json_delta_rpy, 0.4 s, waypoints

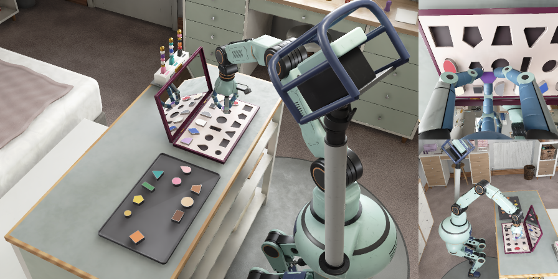R 459 -280 58, 0 0 -100, 51 86 0, 23, tips 0 -20 145, 17 10 145, -16 9 145. Base. Camera -97 1076 1272, 30 -66 -69, -90 -44 2

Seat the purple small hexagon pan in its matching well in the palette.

{"arm": {"position": {"x": 0.5, "y": -28.6, "z": -4.0}, "rotation": {"roll": -0.6, "pitch": -0.3, "yaw": 0.7}, "grip": 0.06, "thumb": {"thumb_x": 0.0, "thumb_y": 7.6, "thumb_z": -3.0}, "index": {"index_x": -10.0, "index_y": -5.0, "index_z": -4.4}, "middle": {"middle_x": 9.5, "middle_y": -5.4, "middle_z": -4.3}}, "base": {"forward": 0.0, "left": 0.1, "turn_left": 0.0}}
